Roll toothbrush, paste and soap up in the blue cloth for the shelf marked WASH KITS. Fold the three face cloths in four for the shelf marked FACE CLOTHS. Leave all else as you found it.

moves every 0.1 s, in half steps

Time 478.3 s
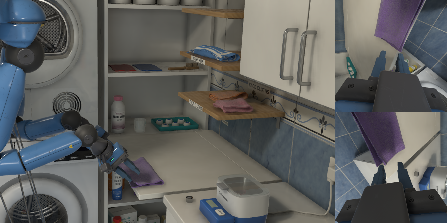C514 R480656627567569527570429508030e368632585 L457657683568567529442574466026e349637702

R504484493510516520500 L493486523487494507500
R506486494510516520500 L492488527487494507500
R508486494511516518505 L492488531489496509503
R508486496511514518500 L494488534489496507500
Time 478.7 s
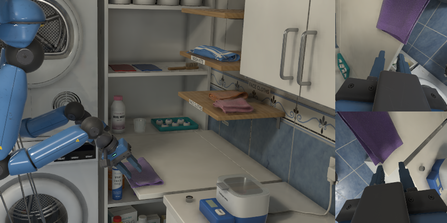C514 R481652625559577526580441491035e375635588 L455654689562575525438565456029e348637700

R507486498509514518500 L494490532490494505500
R507490498507510513500 L497494524492496506500
R504494499504506508500 L500494515
R503498499503504503500 L500496508
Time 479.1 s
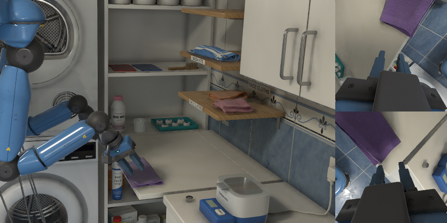C514 R482650625553581526585450481035e381636591 L454652695558578522437560451029e349637699

L499498502500498500500
hold
hold
R500500506499504502500 L498500508498500499500
